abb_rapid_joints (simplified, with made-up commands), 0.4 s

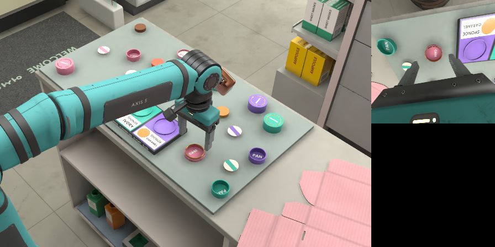R joints 11 -10 111 0 79 -11, 541 -90 83, -1 0 -100, 0 100 0, 76. Base. Camera -144 -603 1014, 55 44 -72, 64 -77 2
MoveAbsJ [10.6,-10.0,111.5,-0.1,78.7,-10.6], v10, fine, tool0;
g_MoveTo 76.0;
Set_base [0.0,0.0,0.0];

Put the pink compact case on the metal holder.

MoveAbsJ [10.6,-9.8,113.3,0.0,76.6,-10.6], v50, fine, tool0;
Set_base [-0.3,-0.1,0.0];
